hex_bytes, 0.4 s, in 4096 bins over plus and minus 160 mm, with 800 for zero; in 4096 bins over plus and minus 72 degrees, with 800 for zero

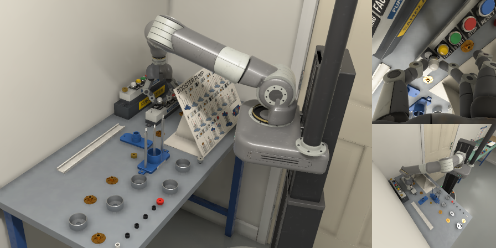R -63 944 1721, 4 100 0, 98 -4 17, 23, tips 0 -25 175, 30 95 176, 0 21 178, -30 100 175. Base. Camera 1903, 3 53 85, 100 -6 0

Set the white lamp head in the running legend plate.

8147D780580180A801F1E800800800800800800800800800800800800800800800
